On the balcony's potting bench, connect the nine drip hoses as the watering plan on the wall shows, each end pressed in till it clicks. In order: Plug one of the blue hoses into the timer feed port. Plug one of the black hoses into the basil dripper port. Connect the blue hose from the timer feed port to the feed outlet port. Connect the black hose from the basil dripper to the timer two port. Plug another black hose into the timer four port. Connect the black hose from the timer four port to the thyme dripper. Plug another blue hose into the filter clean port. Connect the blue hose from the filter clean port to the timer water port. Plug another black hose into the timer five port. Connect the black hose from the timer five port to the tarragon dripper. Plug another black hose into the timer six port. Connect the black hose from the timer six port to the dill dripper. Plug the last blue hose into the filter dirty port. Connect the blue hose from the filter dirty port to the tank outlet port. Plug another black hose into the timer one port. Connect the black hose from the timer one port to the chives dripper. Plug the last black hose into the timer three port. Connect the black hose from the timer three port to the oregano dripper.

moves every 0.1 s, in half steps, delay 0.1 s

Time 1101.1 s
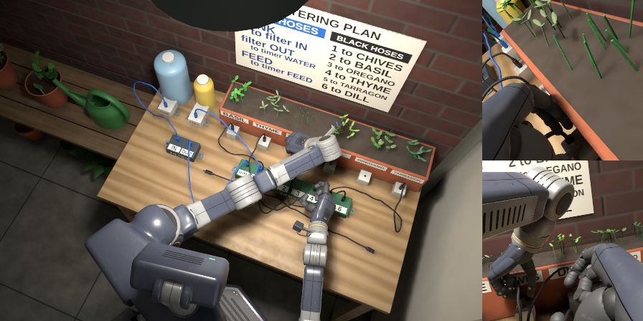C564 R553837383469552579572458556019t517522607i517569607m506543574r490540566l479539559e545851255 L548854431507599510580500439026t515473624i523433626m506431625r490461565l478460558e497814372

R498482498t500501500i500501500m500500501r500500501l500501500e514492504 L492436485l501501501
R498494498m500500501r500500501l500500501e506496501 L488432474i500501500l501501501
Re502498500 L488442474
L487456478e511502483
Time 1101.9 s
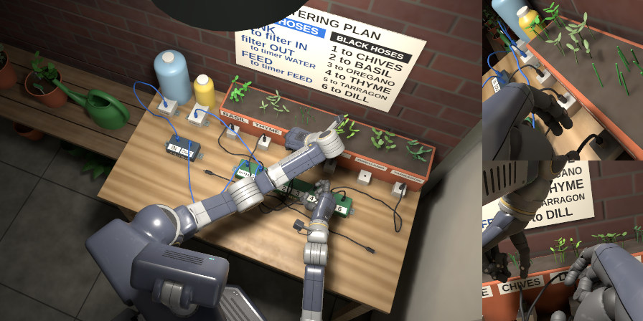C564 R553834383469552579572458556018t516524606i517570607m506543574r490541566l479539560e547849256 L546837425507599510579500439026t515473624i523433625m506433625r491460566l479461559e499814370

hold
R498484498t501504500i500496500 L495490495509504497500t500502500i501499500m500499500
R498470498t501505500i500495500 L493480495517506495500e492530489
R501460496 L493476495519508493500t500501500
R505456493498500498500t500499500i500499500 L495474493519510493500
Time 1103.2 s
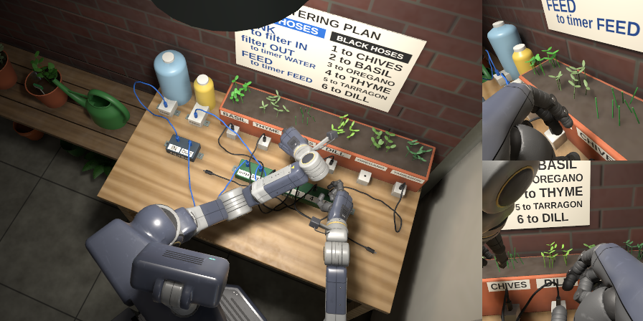C564 R563822376468566568565463566010t517529606i518564607m507543573r490540565l479539559e565834253 L544823424525588541568515428028t515475624i524432625m506432625r491460566l479461559e489830368

R525496480487494494500 L454484495510524487500
R525496480487494494500 L444488494506526489500
R527496480487494494500 L440488493506528489500
R527496480485494494500 L440488493506528489500
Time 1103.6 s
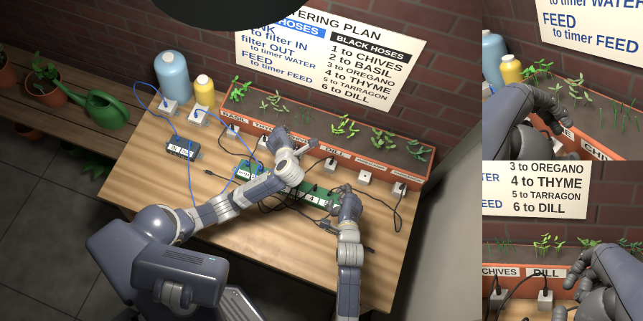C564 R569822371468574559560467573010t517529606i518565608m506543574r490540566l478539560e570827250 L535820422539582543556516419028t515475624i524432625m506432625r491460566l479461559e478840367

R528494478485496494500e521462493 L440488493506526489500
R526494478487494494500e519464493 L440488495506526489500
R525498480487494494500 L440488493506528489500
R525498480487494494500 L440490493505528491500
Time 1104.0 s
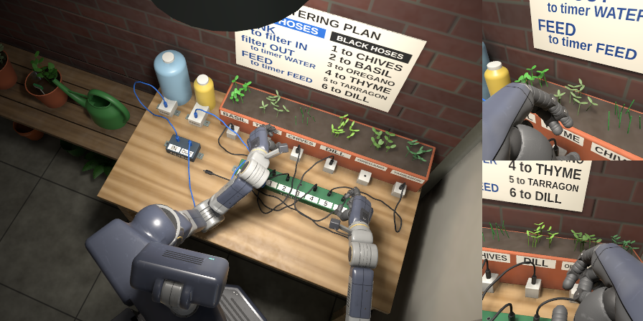C564 R576821367470581549555473579010t517529606i518565608m506543574r490540566l478539560e575819248 L523817421554576536539516409028t515475624i524432625m506432625r491460566l479461559e465849364

R527496480487494494500 L438492493503528494500
R528496478485494494500 L438496493503528496500
R526496478485494494500 L439498491502528500500
R525496480487496494500 L437502488502528502500
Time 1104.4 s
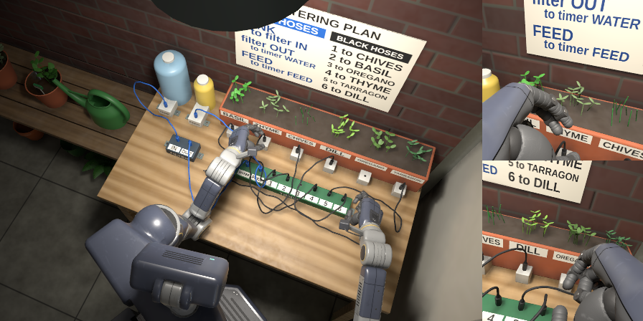C564 R582821362471588539550479584010t517529606i518565608m506543574r490540566l478539560e577814248 L510815419565572526519517403028t515475624i524432625m506432625r491460566l479461559e455854359

R525496480487496494500 L439504489501528504500
R525496480487494494500 L439504489501528506500
R527498480487494494500e510470503 L441504487501528506500
R525498480485494494500 L441506487501526508500
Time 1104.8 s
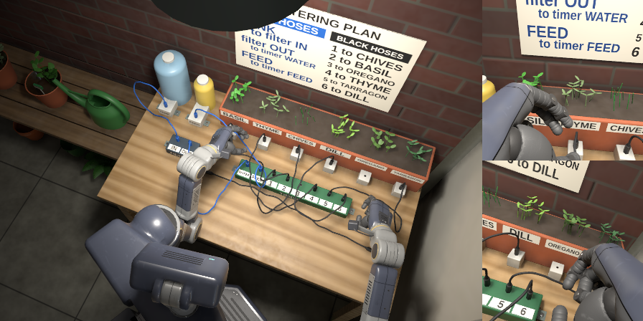C564 R589821357475593527545486588010t517529606i518565608m506543574r490540566l478539560e580807248 L495816415566574511495519402028t515475624i524432625m506432625r491460566l479461559e447856358

R526496478485494494500 L441506489501526508500
R525496480487494494500 L441506489501528506500e473494516
R525498480486494496500 L441506487501528506500e473492518
R523498481486496496500 L441506487501526508500e477490521
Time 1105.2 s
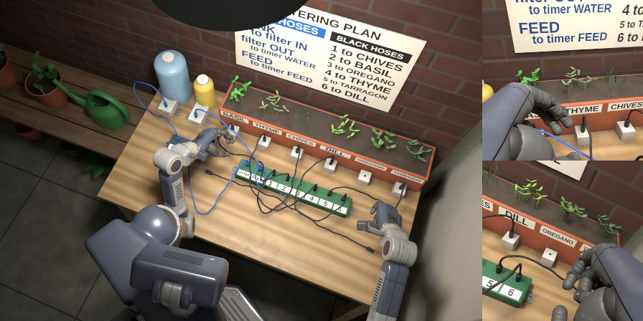C564 R595821352478596517541494591010t517529606i518565608m506543574r490540566l478539560e581803249 L484818413564577500477519405028t515475624i524432625m506432625r491460566l479461559e443856360

R519498485491496495500 L447504490501524506500e475490520
R512498488493496495500 L457502491499520504500e471490516
R505498493 L475502494499512504500e480494509
L492500497
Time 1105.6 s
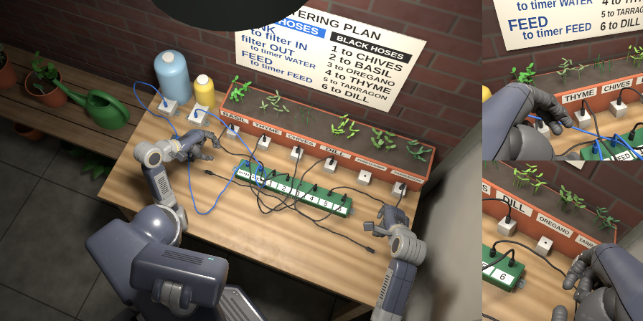C564 R600821349481598508538500593010t517529606i518565608m506543574r490540566l478539560e581799250 L472819410559580489459518411028t515475624i524432625m506432625r491460566l479461559e437854363

hold
hold
hold
R498498498
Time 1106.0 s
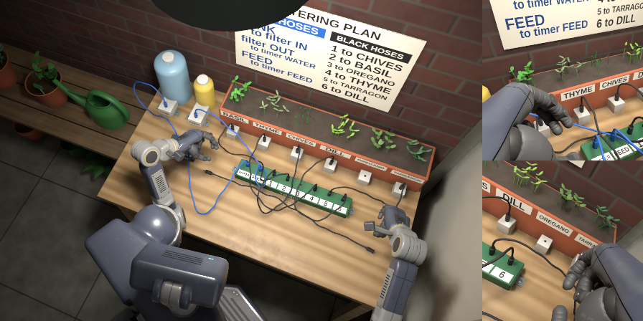C564 R600821349481598508538500593010t517529606i518565608m506543574r490540566l478539560e581799250 L471819410558581488457518411028t515475624i524432625m506432625r491460566l479461559e436853364

hold
R499498496 L500500498
hold
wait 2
B497498505
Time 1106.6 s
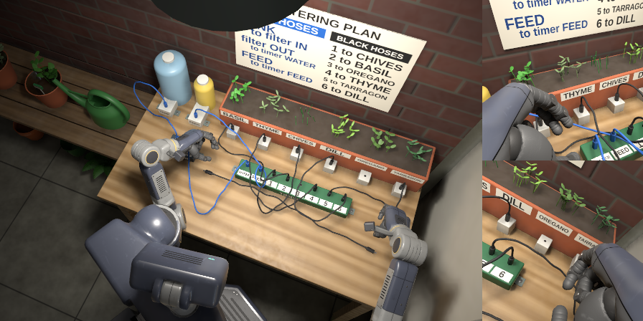C564 R600820348481598508538500593010t517529606i518565608m506543574r490540566l478539560e581799250 L471819410558581488457518411028t515475624i524432625m506432625r491460566l479461559e436853364

B488494519
B477488536
B470484546
B471484545
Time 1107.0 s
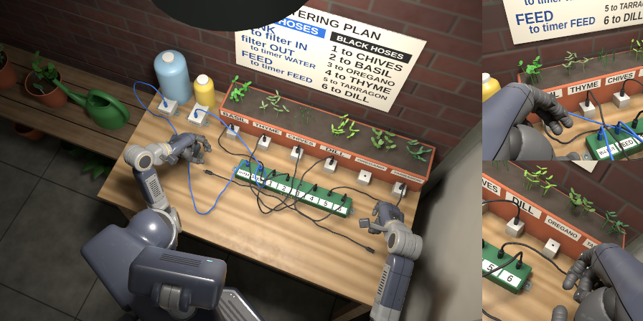C564 R591821353480598506531500595010t517529606i518565608m506543574r490540566l478539560e580799252 L459820404559581492464517408028t515475624i524432625m506432625r491460566l479461559e424853352

R501498494 B479489533
B491495515
hold
hold
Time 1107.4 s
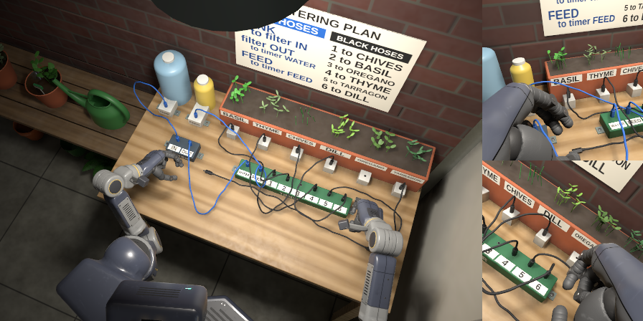C564 R581820353480598505523499597010t517529606i518565608m506543574r490540566l478539560e579799254 L444818393559580498472518406028t515475624i524432625m506432625r491460566l479461559e417853343

hold
hold
hold
hold
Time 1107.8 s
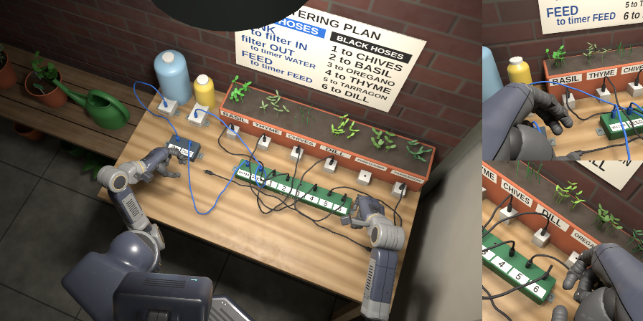C564 R582821355480598505523500597010t517529606i518565608m506543574r490540566l478539560e579799254 L446820396559581497472517406028t515475624i524432625m506432625r491460566l479461559e418853344

hold
hold
hold
hold
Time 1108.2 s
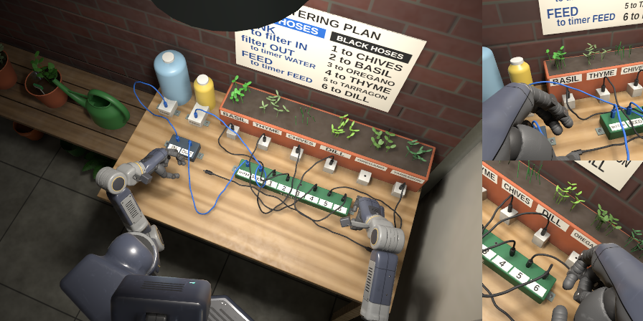C564 R582821355480598505523500597010t517529606i518565608m506543574r490540566l478539560e579799254 L446819395559581497472518406028t515475624i524432625m506432625r491460566l479461559e418853344

Re494522513
Re486546526
Re481552531
Re479548533
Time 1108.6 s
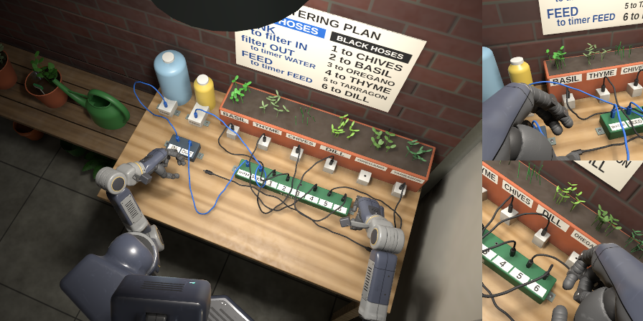C564 R582820354480598505523500597010t517529606i518565608m506543574r490540566l478539560e578804256 L445819395559581497472518406028t515475624i524432625m506432625r491460566l479461559e418853344

Re476544535
R498498498e476538537
Re474536537
Re474530535
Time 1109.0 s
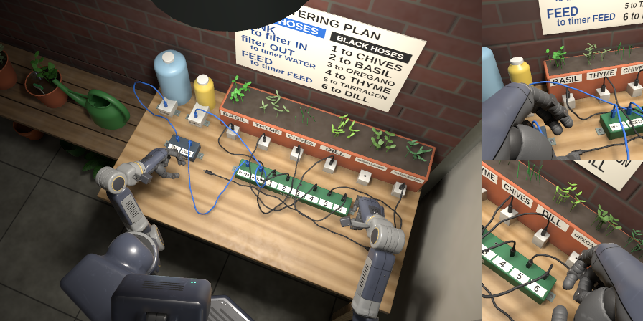C564 R582820355480598505523500597010t517529606i518565608m506543574r490540566l478539560e572814264 L445819395559581497472518406028t515475624i524432625m506432625r491460566l479461559e418853344

hold
hold
hold
R518522487499506496500
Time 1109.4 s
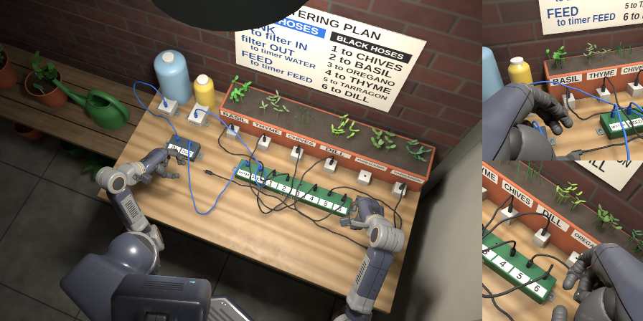C564 R582821355480598505523500597010t517529606i518565608m506543574r490540566l478539560e569818268 L445819395559581497472518406028t515475624i524432625m506432625r491460566l479461559e418853344

R536548475497512491500
R547564469496516489500
R553570468496518487500
R556572466496520487500
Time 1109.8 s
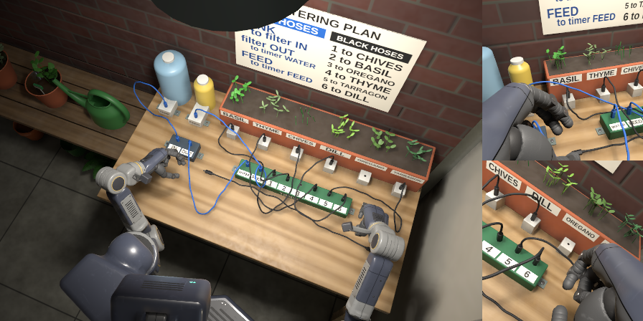C564 R589830351485599504531501595010t517529606i518565608m506543574r490540566l478539560e568823263 L445819395559581497472518406028t515475624i524432625m506432625r491460566l479461559e418853344

R554574466494520489500
R551574469494518489500
R547576473496516489500
R536580475498512490500
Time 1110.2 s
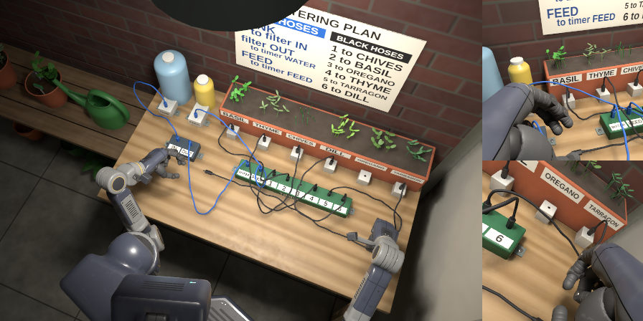C564 R602846344494600501544501590010t517529606i518565608m506543574r490540566l478539560e565830257 L445819395559581497472518406028t515475624i524432625m506432625r491460566l479461559e418853344

R525582482497510491500
R514574490
R505558495
R500532498
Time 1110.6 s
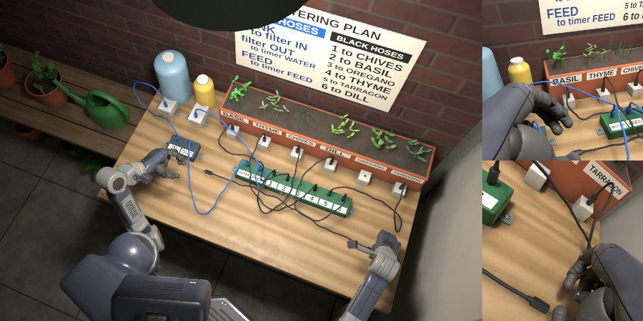C564 R608864340500600500551500586010t517529606i518565608m506543574r490540566l478539560e559837253 L445819395559581497472518406028t515475624i524432625m506432625r491460566l479461559e418853344

hold
hold
hold
R498498498
R498500498
